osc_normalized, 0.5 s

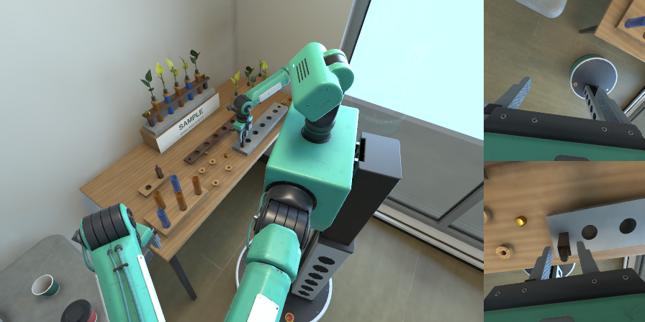R 398 -363 946, 1 0 -100, -22 -97 0, 42. L 365 433 1222, 0 0 -100, 0 -100 0, 110. Base. Camera 66 548 1852, 23 -62 -75, -94 -35 0

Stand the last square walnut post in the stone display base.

[0.227, 0.245, 0.395, 0.000, 0.000, 0.000, 0.24, 0.000, 0.000, 0.000, 0.000, 0.000, 0.000, -1.00, 0.000, 0.000, 0.000]
